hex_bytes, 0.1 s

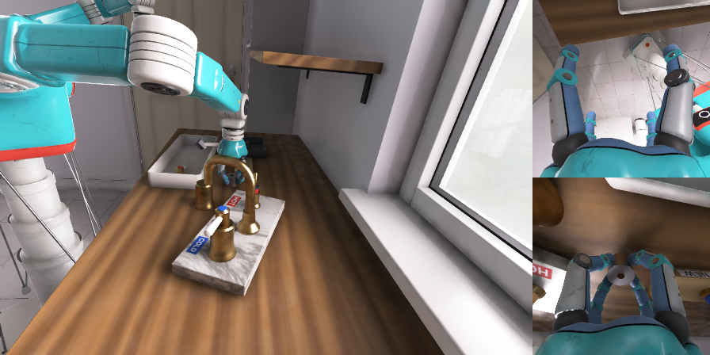R -73 348 689, 0 100 0, 56 0 83, 29, tips 0 -22 123, 21 0 122, 0 21 123, -22 0 122. L -424 81 1018, 0 100 0, 67 0 -74, 126, tips 0 73 123, 73 0 123, 0 -73 123, -73 0 123. Base. Camera 379, 4 44 90, 100 -9 0

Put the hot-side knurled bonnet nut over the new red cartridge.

7C87AC7398018027E2E34800800800800800800800800800800800800800800800800800800000800800800800800800800800800800800800800800800
